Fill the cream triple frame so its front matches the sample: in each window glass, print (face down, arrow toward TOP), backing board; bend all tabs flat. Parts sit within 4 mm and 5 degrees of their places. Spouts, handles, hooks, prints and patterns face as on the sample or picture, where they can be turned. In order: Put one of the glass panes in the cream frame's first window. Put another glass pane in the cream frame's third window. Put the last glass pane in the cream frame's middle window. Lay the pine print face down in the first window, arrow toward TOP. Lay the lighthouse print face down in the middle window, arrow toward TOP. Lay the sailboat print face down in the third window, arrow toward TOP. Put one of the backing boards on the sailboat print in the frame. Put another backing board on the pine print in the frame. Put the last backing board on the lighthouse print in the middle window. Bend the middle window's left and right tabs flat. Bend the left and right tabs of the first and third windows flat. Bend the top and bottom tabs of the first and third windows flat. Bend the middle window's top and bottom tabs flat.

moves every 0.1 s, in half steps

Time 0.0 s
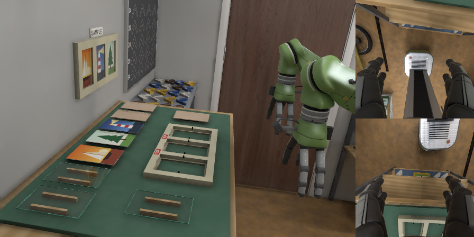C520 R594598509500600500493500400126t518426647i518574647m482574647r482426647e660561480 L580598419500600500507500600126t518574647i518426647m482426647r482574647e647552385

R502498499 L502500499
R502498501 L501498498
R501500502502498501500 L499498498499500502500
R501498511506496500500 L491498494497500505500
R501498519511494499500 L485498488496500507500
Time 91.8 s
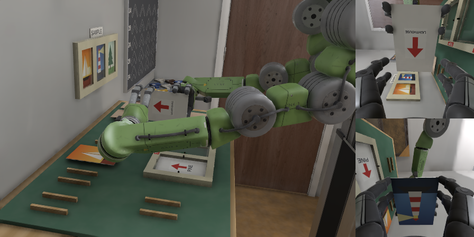C520 R504579478483501401500400499096t518444647i518557647m482557647r482444647e587558521 L478579472515500599500600500108t518562647i518438646m482438647r482562647e542557415

hold
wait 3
L503498505
L503498511
L504500518500502500500
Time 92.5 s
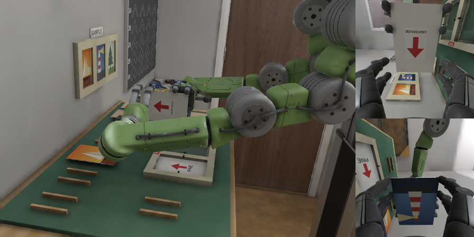C520 R504579478483501401500400499096t518444647i518557647m482557647r482444647e587558521 L478579474515500599500600500108t518562647i518438646m482438647r482562647e542557415

L507500522
L506498526
L506498524
L506498518
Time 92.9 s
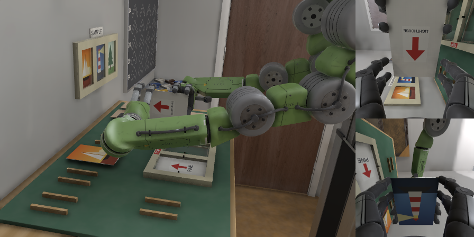C520 R504579478483501401500400499096t518444647i518557647m482557647r482444647e587558521 L478579479516500599500600500108t518562647i518438646m482438647r482562647e542557417

L505498514
hold
hold
hold
Lt500494500i500506500m500505500r500495500
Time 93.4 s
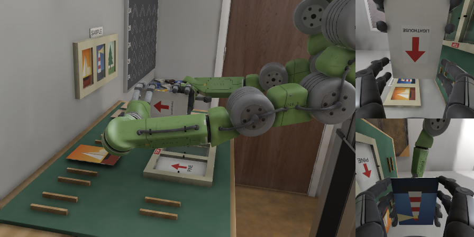C520 R504579478483501401500400499096t518444647i518557647m482557647r482444647e587558521 L479579480516500599500600500108t518562647i518438646m482438647r482562647e543558418

hold
Li500506500r500495500
Lt500498500i500506500m500505500r500495500
Lt500503500i500501500r500495500
Lt500502500i500502500m500501500r500498500
Lt500497501i500508501m500506501r500493501
Lt500495501i500509501m500507501r500491501
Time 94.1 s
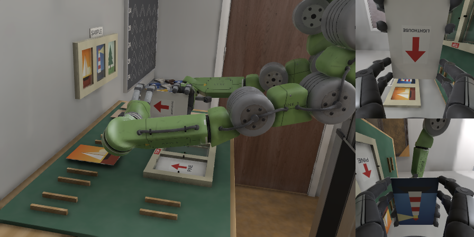C520 R504579478483501401500400499096t518444647i518556647m482557647r482444647e587558521 L479579480516500599500600500098t518558647i518444646m482444647r482557646e543558418

Lm500507501
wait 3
Rt500501500i500497500m500498500r500504500
Rt500501500i500500501m500500501r500501500
Rt500499500i500501500m500501500r500499500
Rt500498500i500502500m500502500r500498500
Rt500497500i500502500m500502500r500498500
Rt500497500i500503500m500503500r500497500
Ri500502500m500501500
Rt500498500r500498500
Rt500498500i500501500m500501500r500498500
Ri500501499m500502499
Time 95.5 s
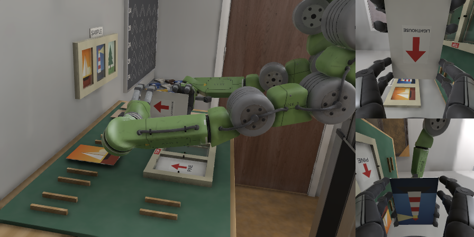C520 R504579478483501401500400499105t518439647i518560647m482560648r482440647e587558521 L479579480516500599500600500096t518557647i518445646m482444647r482557646e543558418

R503500503i500501499
R506500510
R506500524i500501500 L504500501498500501500
R505500543 L506502502495500503500
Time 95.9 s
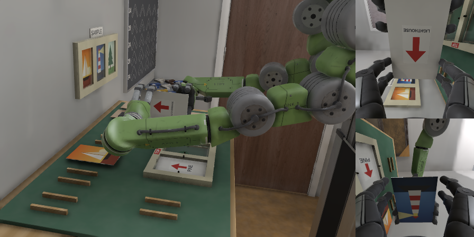C520 R504580481483501401500400499107t518438647i518561647m482562647r482439647e587558521 L479579480516501599500600499096t518557647i518445646m482444647r482557646e543558418

R503500550504498499500 L507502504491498504500
R499502549509498498500 L509504504487498503500
R496504548511500499500 L512506503482498504500
R493506552513500499500 L514508504480498505500
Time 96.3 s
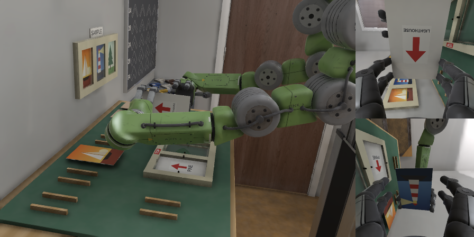C520 R504580491484506402499400494108t518438647i518562647m482562647r482439647e584557525 L480581481515510598497599490096t518557647i518445646m482444647r482557646e546558418

R489508559515500498500 L515510506476498506500
R486510569519500497500 L516512508472498505500
R484512578522498495500 L516514508469498506500
R483512587524498496500 L518514509465498507500
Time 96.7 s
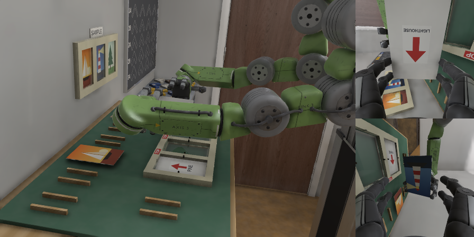C520 R501583506485519403497402481108t518438647i518562647m482562647r482439647e577555531 L483584482512530595493595470096t518557647i518445646m482444647r482557646e552558419

R484512585524500496500e463488540 L520516509463496509500
R484510578523500498500e467494539 L522516510463496509500e519502507
R486508569519500497500 L522516510463498509500e525492515
R489506559517500498500 L520514509463498509500
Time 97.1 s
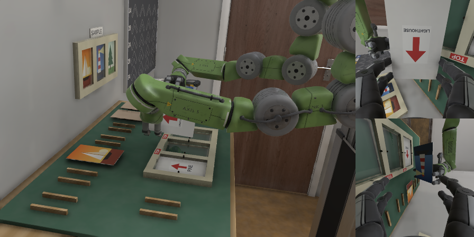C520 R497586523486534407494406466108t518438647i518562647m482562647r482439647e570552540 L487589484507556583488583445096t518557647i518445646m482444647r482557646e559558422

R492506547515500498500 L520518509463498509500
R495506536513500499500 L520518509461498508500
R495502526508500500500 L520516511461498508500
R498500516506500500500 L522518512463498507500
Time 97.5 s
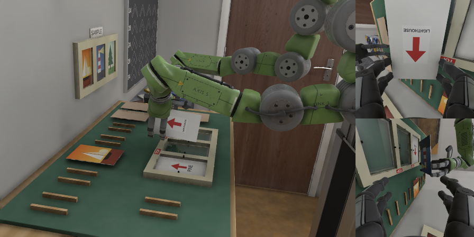C520 R495588532487542410494409458108t518438647i518562647m482562647r482439647e566549544 L490593486501577564485563424096t518557647i518445646m482444647r482557646e563556426

R500500506 L522518510463498507500
L520518509461498506500
L520518509461498506500
L520520511463498507500
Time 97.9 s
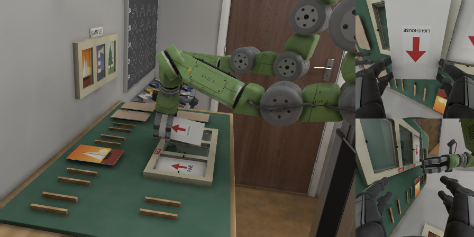C520 R495588534487543411493410457108t518438647i518562647m482562647r482439647e566549545 L494598488496592540484539409096t518557647i518445646m482445647r482557646e565555430

L518518511465498507500
L516514508469498506500
L517512507472500505500
L515512506476500504500
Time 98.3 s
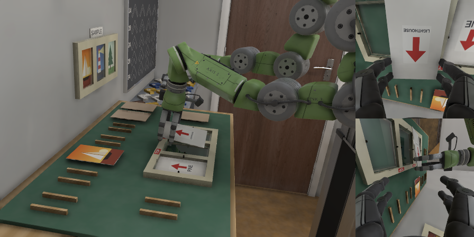C520 R495588534487543411493410457108t518438647i518562647m482562647r482439647e566549545 L497602489491598517483515403096t518557647i518445646m482445647r482557646e566554436

L511512505480500505500
L510514503484498506500
L510514503488498505500
L508514500492500506500
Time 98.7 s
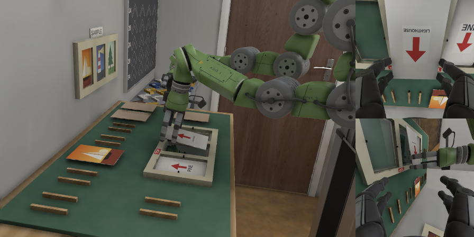C520 R495588534487543411493410457108t518438647i518562647m482562647r482439647e566549545 L499605490487599504484502401096t518557647i518445646m482444647r482557646e566554439

L504512499497500505500
L502508499499500504500
L502504499
hold
